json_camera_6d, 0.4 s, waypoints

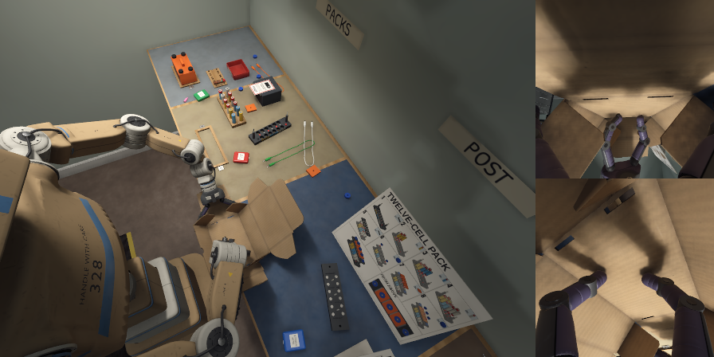R -122 266 998, 4 22 98, -98 -17 8, 42, tips 0 -30 146, 0 28 146. L -181 176 1063, 28 92 28, 91 -35 24, 126, tips 0 102 126, 0 -102 129. Base. Camera 1869, 3 -50 -86
{"right": {"position": [-0.122, 0.266, 0.998], "rotation": [-0.182, 0.961, -0.206, -0.983, -0.170, 0.075], "gripper": 0.042, "thumb": [0.000, -0.030, 0.146], "index": [0.000, 0.028, 0.146]}, "left": {"position": [-0.181, 0.176, 1.063], "rotation": [-0.312, -0.184, 0.932, 0.907, -0.349, 0.235], "gripper": 0.126, "thumb": [0.000, 0.102, 0.126], "index": [0.000, -0.102, 0.129]}, "base": [0.000, 0.000, 0.000]}

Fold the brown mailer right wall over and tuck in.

{"right": {"position": [-0.124, 0.271, 1.004], "rotation": [-0.182, 0.961, -0.210, -0.983, -0.172, 0.065], "gripper": 0.071, "thumb": [0.000, -0.041, 0.147], "index": [0.000, 0.047, 0.149]}, "left": {"position": [-0.181, 0.175, 1.062], "rotation": [-0.309, -0.184, 0.933, 0.909, -0.347, 0.233], "gripper": 0.126, "thumb": [0.000, 0.101, 0.126], "index": [0.000, -0.088, 0.137]}, "base": [0.000, 0.000, 0.000]}
